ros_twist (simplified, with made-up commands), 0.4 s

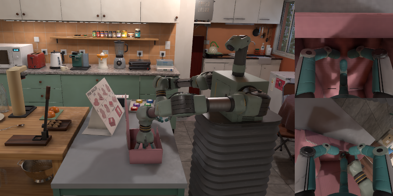R 386 -122 120, 3 53 -85, 5 85 53, 25, tips 0 -20 133, 17 10 133, -18 10 132. L 519 32 0, 1 0 -100, 91 40 1, 18, tips 0 17 130, 14 -9 130, -14 -9 130. Base. Camera 720 1150 693, -18 -93 -31, -98 18 2

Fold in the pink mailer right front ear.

right_twist: {linear: {x: -0.017, y: -0.006, z: -0.115}, angular: {x: 0.00, y: 0.00, z: -0.14}}
right_gripper: {position: 0.044}
right_thumb: {thumb_x: 0.000, thumb_y: -0.023, thumb_z: 0.000}
right_index: {index_x: 0.021, index_y: 0.012, index_z: -0.001}
right_middle: {middle_x: -0.018, middle_y: 0.011, middle_z: -0.002}
left_twist: {linear: {x: 0.000, y: 0.000, z: 0.000}, angular: {x: 0.00, y: 0.00, z: 0.00}}
left_gripper: {position: 0.035}
left_thumb: {thumb_x: 0.000, thumb_y: 0.006, thumb_z: 0.002}
left_index: {index_x: 0.008, index_y: -0.001, index_z: 0.005}
left_middle: {middle_x: -0.010, middle_y: -0.002, middle_z: 0.005}
cmd_vel: {linear: {x: 0.000, y: 0.000}, angular: {z: 0.000}}
